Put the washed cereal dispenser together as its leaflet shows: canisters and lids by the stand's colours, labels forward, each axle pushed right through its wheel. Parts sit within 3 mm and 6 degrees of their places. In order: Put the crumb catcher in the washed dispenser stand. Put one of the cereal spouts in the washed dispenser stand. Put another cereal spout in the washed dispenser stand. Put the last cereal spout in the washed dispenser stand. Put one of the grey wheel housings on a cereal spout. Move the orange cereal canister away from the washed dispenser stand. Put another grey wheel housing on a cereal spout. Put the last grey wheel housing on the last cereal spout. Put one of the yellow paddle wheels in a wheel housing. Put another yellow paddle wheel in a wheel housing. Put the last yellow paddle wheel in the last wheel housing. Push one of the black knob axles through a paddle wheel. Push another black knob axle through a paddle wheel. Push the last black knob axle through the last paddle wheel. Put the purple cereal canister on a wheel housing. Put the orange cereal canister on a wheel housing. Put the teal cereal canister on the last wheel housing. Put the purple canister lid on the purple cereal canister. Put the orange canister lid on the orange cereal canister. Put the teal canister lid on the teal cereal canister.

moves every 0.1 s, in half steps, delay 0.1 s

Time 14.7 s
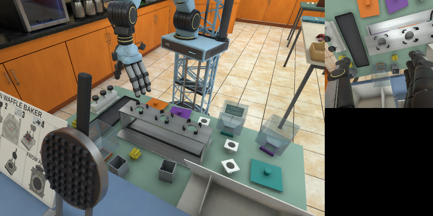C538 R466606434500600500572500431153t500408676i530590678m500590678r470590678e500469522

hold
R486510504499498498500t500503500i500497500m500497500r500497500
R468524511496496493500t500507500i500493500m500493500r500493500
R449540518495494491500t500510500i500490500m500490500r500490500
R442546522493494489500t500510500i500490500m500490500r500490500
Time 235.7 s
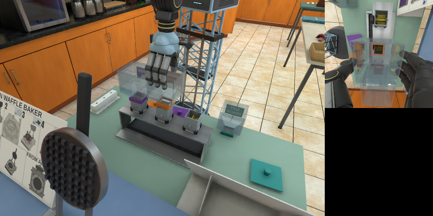C538 R506590422501600501452501412115t500425675i530563678m500563678r470563678e538427481

R500498500
hold
hold
hold
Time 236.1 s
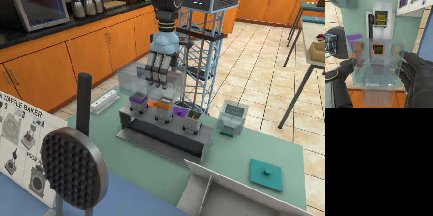C538 R506590422501600500452501412115t500425675i530563678m500563678r470563678e538427481

hold
hold
R500494500
R500490500
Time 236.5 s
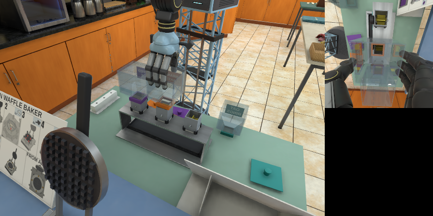C538 R506590422501600500452501412115t500425675i530563678m500563678r470563678e538427481

R500490500
R501494502
hold
hold
R500496500
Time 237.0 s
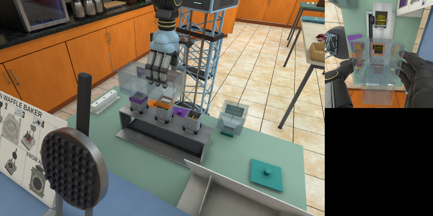C538 R506589422501600500452501412115t500425675i530563678m500563678r470563678e538426482

Rt500525502i500487500r500487500
hold
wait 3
R498500501500498500500
R498502501
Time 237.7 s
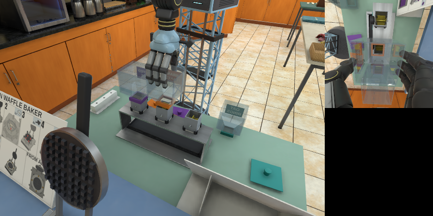C538 R506588422501600500453501412115t500425675i530563678m500563678r470563678e538426482

R498504501
R500506500
R500508500
R500508500
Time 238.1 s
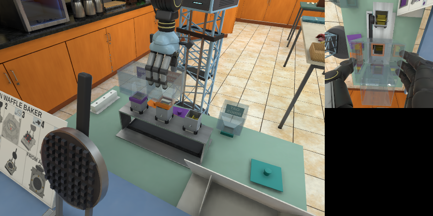C538 R506590422501600501453501412115t500425675i530563678m500563678r470563678e538427481

R500498500
hold
hold
hold
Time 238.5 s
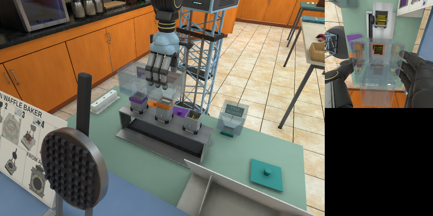C538 R506590421501600500453501412115t500425675i530563678m500563678r470563678e538427481

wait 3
R498494501
R498490501
hold
R501494502502500499500
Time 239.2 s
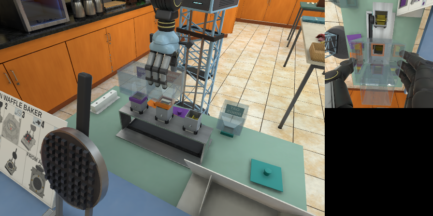C538 R506589421501600500453501412115t500425675i530563678m500563678r470563678e538427481

hold
hold
hold
hold
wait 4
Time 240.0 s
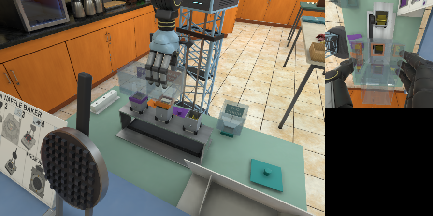C538 R506589422501600501453502412115t500425675i530563678m500563678r470563678e538427481

hold
R501500502
R501504502
R501508502
R500510500
R500510500
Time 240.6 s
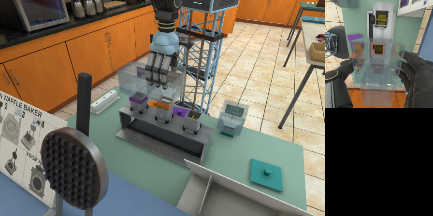C538 R506590422501600501453502412115t500425675i530563678m500563678r470563678e538428481

R500498500
hold
hold
hold
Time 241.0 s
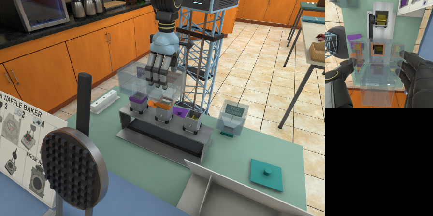C538 R506590422501600501453502412115t500425675i530563678m500563678r470563678e538427481

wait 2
R500494500
R500490500
R498490501
hold
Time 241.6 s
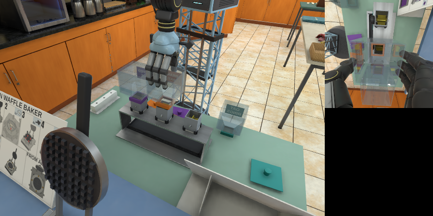C538 R506589422501600501453502412115t500425675i530563678m500563678r470563678e538427481

hold
R500498500
hold
R501496502
hold
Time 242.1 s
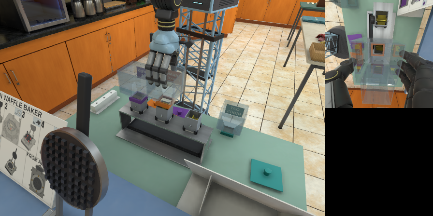C538 R506589422501600501453502412115t500425675i530563678m500563678r470563678e538427481

hold
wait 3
R500500500499502502500
R500504500
R501508502500500500500
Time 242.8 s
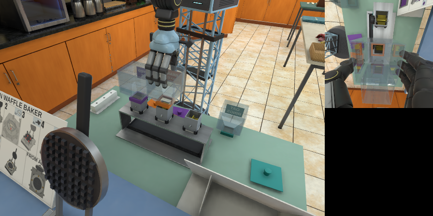C538 R506589422500600501452501412115t500425675i530563678m500563678r470563678e539427481

R501510502
R500510500
R500498500
hold
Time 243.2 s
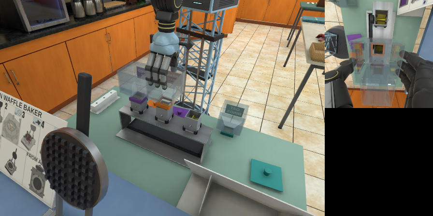C538 R506590422501600501453501412115t500425675i530563678m500563678r470563678e538427481

hold
hold
hold
hold
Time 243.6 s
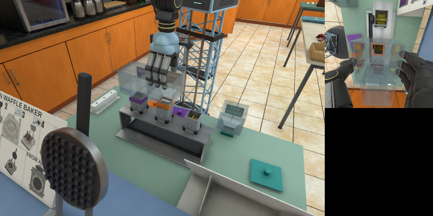C538 R506590422501600501453501412115t500425675i530563678m500563678r470563678e538427481

hold
R501494502
R500490500
R500490500
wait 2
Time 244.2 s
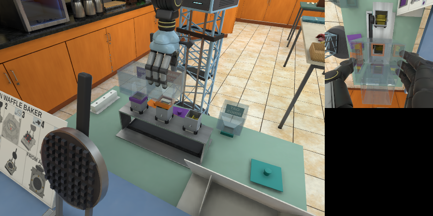C538 R506589422501600501453501412115t500425675i530563678m500563678r470563678e538427481

R500498500
hold
R501496502
hold
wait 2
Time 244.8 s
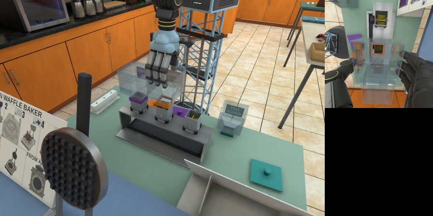C538 R506588422501600501453501412115t500425675i530563678m500563678r470563678e538426482

R497498497498500501500
R497498495
R497496495498498501500
R498498499498498501500
